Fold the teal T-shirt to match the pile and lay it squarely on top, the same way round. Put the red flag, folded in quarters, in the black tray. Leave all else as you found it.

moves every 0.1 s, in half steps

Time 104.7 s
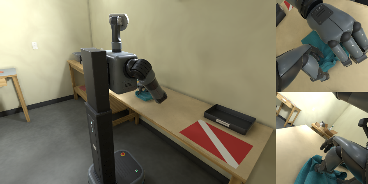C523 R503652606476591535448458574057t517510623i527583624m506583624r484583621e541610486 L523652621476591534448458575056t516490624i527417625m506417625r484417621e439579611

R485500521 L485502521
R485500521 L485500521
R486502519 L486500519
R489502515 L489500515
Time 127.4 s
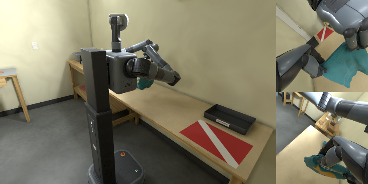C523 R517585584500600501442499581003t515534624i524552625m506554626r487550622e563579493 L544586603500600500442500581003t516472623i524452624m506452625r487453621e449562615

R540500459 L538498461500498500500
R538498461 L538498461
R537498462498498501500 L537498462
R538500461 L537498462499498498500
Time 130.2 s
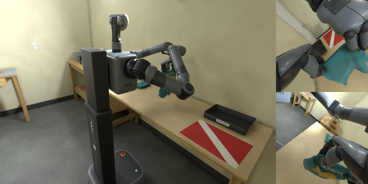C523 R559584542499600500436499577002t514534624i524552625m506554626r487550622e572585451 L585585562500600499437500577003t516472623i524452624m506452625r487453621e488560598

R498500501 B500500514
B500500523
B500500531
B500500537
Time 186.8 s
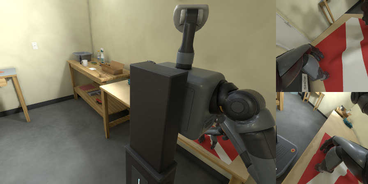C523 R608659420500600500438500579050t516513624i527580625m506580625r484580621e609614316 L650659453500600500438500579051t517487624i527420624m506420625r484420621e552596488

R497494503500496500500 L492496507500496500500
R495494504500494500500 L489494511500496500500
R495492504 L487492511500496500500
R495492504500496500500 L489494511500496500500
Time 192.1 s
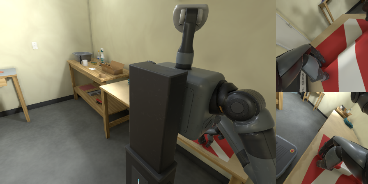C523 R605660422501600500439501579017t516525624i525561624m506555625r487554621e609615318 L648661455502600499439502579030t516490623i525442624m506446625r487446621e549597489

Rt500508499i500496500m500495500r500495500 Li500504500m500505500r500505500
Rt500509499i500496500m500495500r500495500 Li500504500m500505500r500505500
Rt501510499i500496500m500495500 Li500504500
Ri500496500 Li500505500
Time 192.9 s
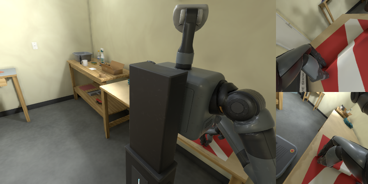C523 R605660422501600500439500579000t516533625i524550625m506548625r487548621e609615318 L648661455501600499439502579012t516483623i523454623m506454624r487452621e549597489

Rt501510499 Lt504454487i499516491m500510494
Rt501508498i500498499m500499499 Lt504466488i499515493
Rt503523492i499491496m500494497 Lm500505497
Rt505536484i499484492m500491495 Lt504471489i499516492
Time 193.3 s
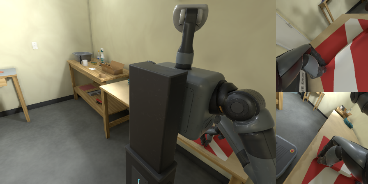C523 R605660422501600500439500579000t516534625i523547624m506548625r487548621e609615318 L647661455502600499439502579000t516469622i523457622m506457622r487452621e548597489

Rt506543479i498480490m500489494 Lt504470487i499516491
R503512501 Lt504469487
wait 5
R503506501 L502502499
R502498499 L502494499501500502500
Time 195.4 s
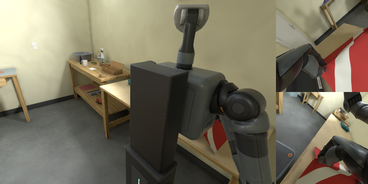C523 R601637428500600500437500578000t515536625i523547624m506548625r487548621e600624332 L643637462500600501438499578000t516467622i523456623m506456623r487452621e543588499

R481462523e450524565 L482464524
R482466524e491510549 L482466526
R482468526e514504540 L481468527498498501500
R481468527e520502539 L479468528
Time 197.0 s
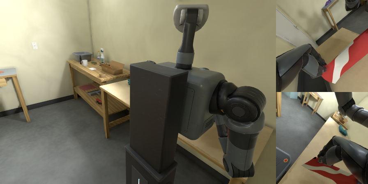C523 R591619441500600500437500577000t515536625i523547624m506548625r487548621e604626356 L633619476500600500436500577000t516467622i523456623m506456623r487452621e532580506

hold
hold
hold
hold
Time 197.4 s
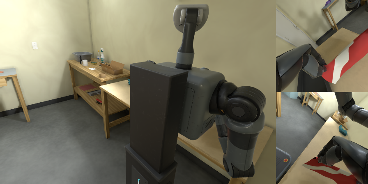C523 R591619441500600500437500577000t515536625i523547624m506548625r487548621e604626356 L633619476500600500436500577000t516467622i523456623m506456623r487452621e532580506

hold
hold
hold
hold
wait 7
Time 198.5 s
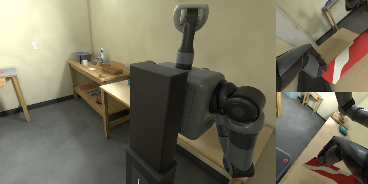C523 R591619441500600500437500577000t515536625i523547624m506548625r487548621e604626356 L633619476500600500436500577000t516467622i523456623m506456623r487452621e532580506

hold
hold
hold
hold
hold
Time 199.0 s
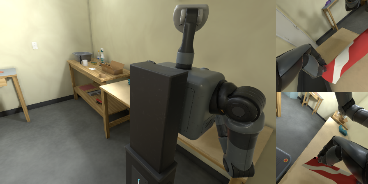C523 R591619441500600500437500577000t515536625i523547624m506548625r487548621e604626356 L633619476500600500436500577000t516467622i523456623m506456623r487452621e532580506

hold
hold
hold
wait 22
R504506494503498501500 L506506493501500502500
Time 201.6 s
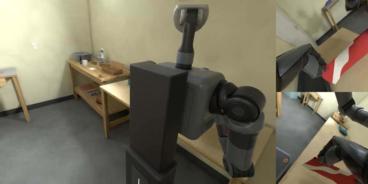C523 R591619441500600500437500577000t515536625i523547624m506548625r487548621e604626356 L633619476500600500436500577000t516467622i523456623m506456623r487452621e532580506

R510512487 L512512487503500503500
R518520480503500503500 L518520480505500502500
R523524476507502506500e464506458 L522524474506500504500
R524526473507500506500e432510469 L521526472506500504500
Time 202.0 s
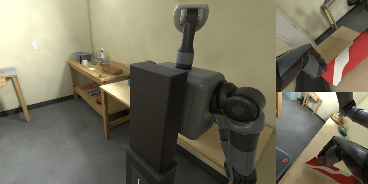C523 R594623437497600503436496577000t515536625i523547624m506548625r487548621e600627349 L636624472497600503436496577000t516467622i523456623m506456623r487452621e537581504

R522526474506500504500e421508480 L522526474506500504500
R522526474506500504500e413504491 L521524477506500504500
R522526474507500506500e428500492 L521524477507498506500
R522526474507500506500e458498480 L524526473509498505500
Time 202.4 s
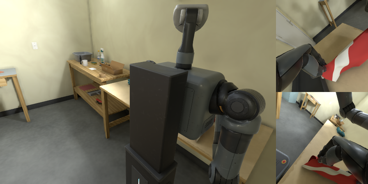C523 R599629432493599509437489576000t515536625i523547624m506548625r487548621e583628345 L641629467493599508437489577000t516467622i523455623m506456623r487452621e544582501

R524526473506500504500e491496465 L525526471509500505500
R526526473507500506500e511492451 L523526472509500505500
R524524473507500506500e508490454 L522524474509500505500
R522526474507500506500e494492464 L522526474507500506500
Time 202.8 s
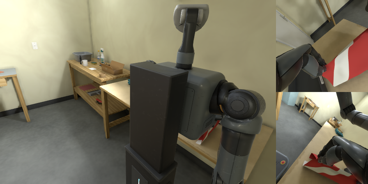C523 R604635426488598514437482576000t515536625i523547624m506548625r487548621e582626337 L646635461488598514437481576000t516467622i523455623m506456623r487452621e552583497

R521528477509500505500e489494472 L522526474507500506500
R521528477509500507500e487494477 L521526477509500505500
R520528475507500508500 L520528475509500505500
R520530475507500506500 L522528474509500505500
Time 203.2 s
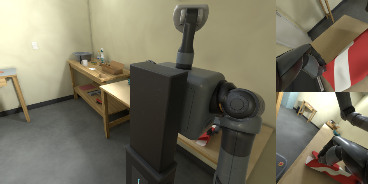C523 R608641421483597520438474574000t515536625i523547624m506548625r487548621e579625331 L650641455483597520438474574000t516467622i523455623m506456623r487452621e561583491

R521530477507500506500 L520530475509500507500
R521528477507500508500 L521528477507500506500
R523528476509500507500 L521528477507500506500
R521530477509500505500 L521528477509500505500
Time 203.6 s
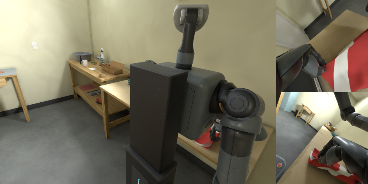C523 R613647415478594526440466572000t515536625i523547624m506548625r487548621e578624328 L655648450478594525440466573000t516467622i523455623m506456623r487452621e569583482

R520530475507500506500e507492480 L520528475509500505500
R520530475507500508500e519490471 L522528474509500507500
R521528477510500509500e515492479 L522528474509500507500
R519524477509500507500 L519524477509500505500
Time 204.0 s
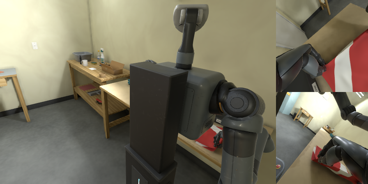C523 R617654410473591532442458570000t515536625i523547624m506548625r487548621e580622324 L659654445473591532442458570000t516467622i523455623m506456623r487452621e576582471

R516522481507500506500 L514522481509500505500
R510516487504500505500 L510514487506500504500
R508510493 L507508491e515490477
L505504496502500499500
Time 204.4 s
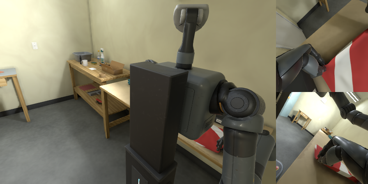C523 R620657407470589536443454568000t515536625i523547624m506548625r487548621e581622324 L662657442470588536444453568000t516467622i523455623m506456623r487452621e581581462

R500500500500500500500
R500500500
L498500501
hold
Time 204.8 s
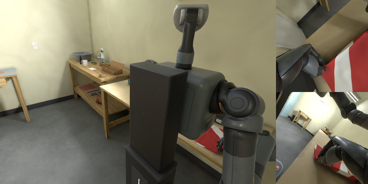C523 R620657407470589536443454568000t515536625i523547624m506548625r487548621e581622324 L662658442470588536443453568000t516467622i523455623m506456623r487452621e581581462

hold
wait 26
R499496498t507537482i499484491m500491494r500502500 L501498497t504474489i499515492m500505496r500498500
R501494497t504519491i500498498m500503498r499508501 L503494497t502487496i500499500m500493500r499492500e506488500
R503492497t502495498i502517501m500517500r498518501 L503492497t501504501i502482502m500483502r498482501e509486501
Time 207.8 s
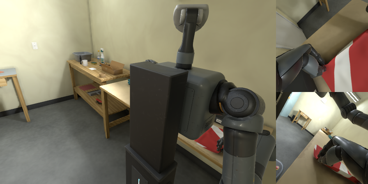C523 R620657407470589536443454568000t515537624i524548624m506550624r487550621e581622323 L662657441470588536443453568000t516466622i523453624m506454623r487450621e582580462

R503490497t502484499i502521501m500521500r498520501 L503490497t500512502i502479502m500479502r498480500e507488502
R503492497t502481500i502519500m500519500r499513499 L503492497t500517503i502477500m500484501e506486500
R501496497t501487501i501513500m500510500r499509499 L502494499t500511501i501486499m500487500r499491499e505486502
R500498500t500496500 Lt500504500i501494499
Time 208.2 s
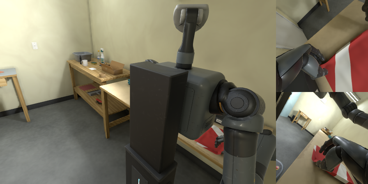C523 R621655406470589536443454568032t517522623i526569624m506571624r485569621e581622323 L663655441470588536443453568031t517478624i526429625m506433624r485430621e583577462

Ri500502501 Li500499500
Rt500501500 Lt500499500
hold
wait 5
R503496497 L502496495
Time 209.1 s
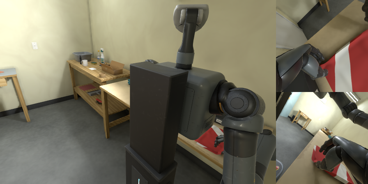C523 R621655406470589536443453568033t517522623i526572625m506572624r485572621e581622323 L663655441470588536443453568033t517478623i526428624m506428624r485428621e583576462

R505492491499500498500 L507492491497500499500
R510488487497500497500 L510488487497500497500e507484497
R513486484494500496500 L512486487494500496500e508482499
R514484486494500496500 L512482487494500496500e504494499
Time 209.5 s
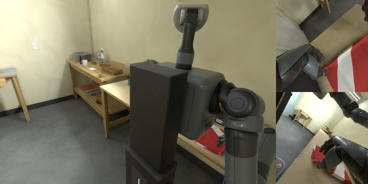C523 R623653404472590534443456569033t517522623i526572625m506572624r485572621e583621322 L665653438472590534442456569033t517478623i526428624m506428624r485428621e584574461

R513480489494500496500 L512478487494500496500
R512470491490500491500 L509472490490500491500
R511464496486500486500 L507464497486500486500
R509462501484504487500 L498462507483496485500
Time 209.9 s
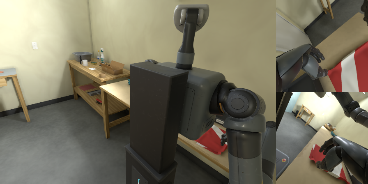C523 R626647401478594527440465572033t517522623i526572625m506572624r485572621e586620320 L667647436478594527440465572033t517478623i526428624m506428624r485428621e582573466

R511462506482508488500 L489462515483492485500
R514468507484516491500 L477470524489484487500
R516476509490524495500 L467476530492476490500
R517482510492526497500 L459482531494472491500
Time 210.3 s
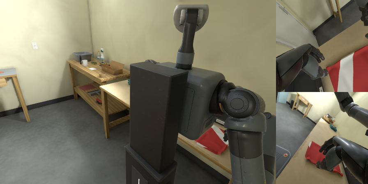C523 R630640402487598518448478582033t517522623i526572625m506572624r485572621e588620319 L663640440485597516429478566033t517478623i526428624m506428624r485428621e573574483

R518486512492526497500 L457484532494472491500
R518486512492528497500e495506510 L456488535494472491500
R520486512490528497500e496506512 L456488537495472493500e440500549
R520484512490526497500 L456488535495472493500
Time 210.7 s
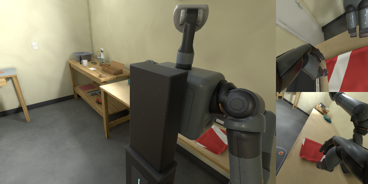C523 R635636405493599512468486594033t517522623i526572625m506572624r485572621e588621321 L652637449489599509413486547033t517478623i526428624m506428624r485428621e559575496

R520486512492526497500 L456486535496472491500
R518486512492528497500 L456486535497472493500
R518486512492528497500e489516539 L456486535495472493500
R520486512490526497500e469530579 L456488535494472491500
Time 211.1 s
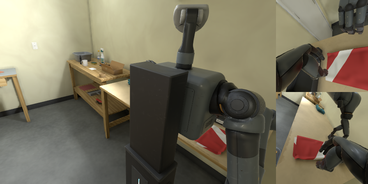C523 R639634407497600507488493599033t517522623i526571625m506572624r485572621e588623326 L643633456494600504404494528033t517478623i526428624m506428624r485428621e545577503

R520486512490526497500e469526585 L456488535494474491500
R516486513492524497500e487514555 L459488533495476493500
R514490509492520497500 L467490526498480494500
R512492504495514498500 L476494516499484496500
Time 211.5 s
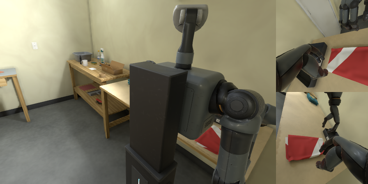C523 R643631410499600501505499600033t517522623i526571625m506572624r485572621e585627338 L635631463500600501401500511033t517478623i526428624m506428624r485428621e531578507

R507496502497508497500e521494477 L487496510499490498500
R503498501497504499500
R502500499500502500500 L498498501
hold
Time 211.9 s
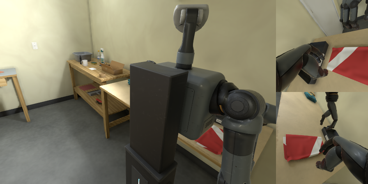C523 R644631410500600500508500600033t517522623i526571625m506572624r485572621e587626335 L634631464500600500400500508033t517478623i526428624m506428624r485428621e529578507

hold
R498502507500504500500t500497500i500503499m500503500r500503500e491502510 L496504495500494500500t500503500i500497500m500497500r500497500
R498508512501510502500t500492500i501508499m500508500r499508500e496500500 L494508490497490499500t500509500i501492500m500492500r499492500
R498512516501514502500e503496481 L490512485497486499500
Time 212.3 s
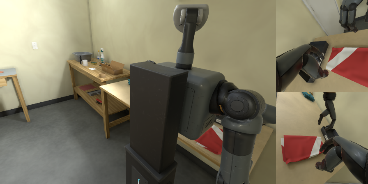C523 R643632412499600500513500599043t517517623i526576624m506577624r485577621e586626336 L633632462500600499400500503043t517483624i526423625m506423625r485423621e528580507

R498514516503518503500e496496484 L488514481497482497500t500506500
R497516519503520503500e486500497 L487516477497482497500
R497516519503520503500e484502504 L487516477497482499500
R497514520503520503500e493498494 L487516479497482499500
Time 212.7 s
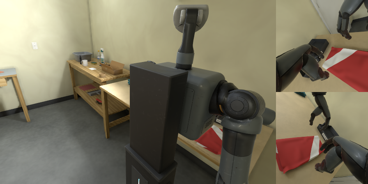C523 R643635416497600503528498596049t517514623i527579624m506580624r484580621e585626334 L630635458502600497401502488050t517486624i527420624m506420625r484420621e527586504

R497516520501520504500e501494487 L487518479497480497500
R498518518501518504500e495496493 L487516477497480497500
R497516519503518503500e486502503 L486516475497482497500
R497516519503520501500e493502498 L487516477497482499500
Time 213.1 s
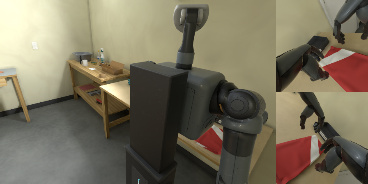C523 R642639420495600505542498591049t517514623i527579624m506580624r484580621e584625333 L627639453505600495404503474050t517486624i527420624m506420625r484420621e526593501

R497516520503520501500e502498493 L487516479496482500500
R499518520503520503500e496498500 L488520481495482498500
R498520516503518503500e487500505 L490522480497482497500
R496526512501514502500e493500498 L492526484499486498500
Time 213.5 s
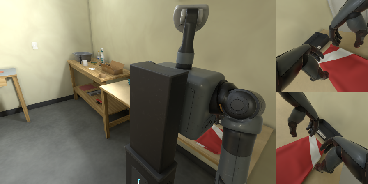C523 R642643424494600507554497584049t517514623i527579624m506580624r484580621e582625333 L625643448507600493408503461050t517486624i527420624m506420625r484420621e525599497

R498530512501510502500e494498496 L493530488500490500500
R500532506e491498495 L495534493
R501532502 L499532498
R500526500 L500524500
